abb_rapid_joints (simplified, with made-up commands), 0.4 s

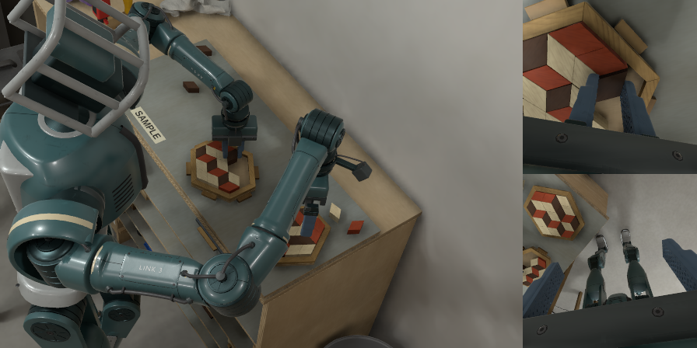R joints 104 19 -75 80 -80 111 -115, 476 -69 396, 0 0 -100, 0 -100 0, 110. L joints 15 70 -37 119 -118 82 -44, 334 342 52, 0 1 -100, 99 11 0, 26. Torso joints 503. Base. Camera 319 -927 1527, 5 63 -77, 100 3 8
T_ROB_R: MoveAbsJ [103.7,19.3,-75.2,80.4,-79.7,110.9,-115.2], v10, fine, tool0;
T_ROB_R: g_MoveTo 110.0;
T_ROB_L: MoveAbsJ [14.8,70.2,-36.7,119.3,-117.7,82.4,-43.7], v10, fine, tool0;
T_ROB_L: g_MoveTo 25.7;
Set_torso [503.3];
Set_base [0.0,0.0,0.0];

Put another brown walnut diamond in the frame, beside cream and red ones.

T_ROB_L: MoveAbsJ [15.0,70.0,-36.8,119.1,-117.3,82.8,-43.9], v10, fine, tool0;
T_ROB_L: g_MoveTo 40.7;
Set_base [-0.1,-0.1,0.0];
